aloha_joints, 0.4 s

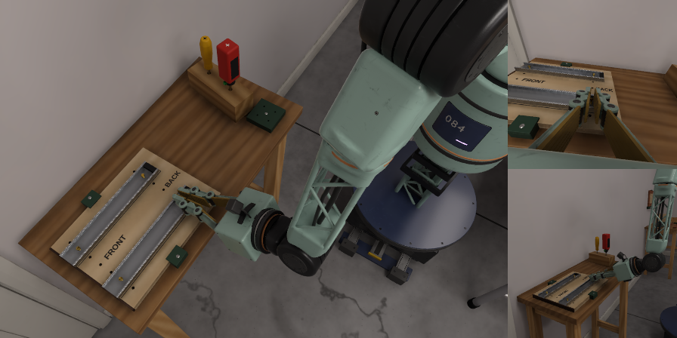R joints 5 61 111 77 -64 -7, 794 -357 49, 20 -89 -41, -98 -21 -2, 7. Torso joints 147. Base. Camera 973 47 907, -35 -35 -87, -70 71 0
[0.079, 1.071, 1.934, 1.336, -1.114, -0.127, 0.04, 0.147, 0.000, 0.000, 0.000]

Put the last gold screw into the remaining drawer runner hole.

[0.073, 1.066, 1.940, 1.342, -1.104, -0.124, 0.03, 0.147, 0.000, 0.000, 0.000]
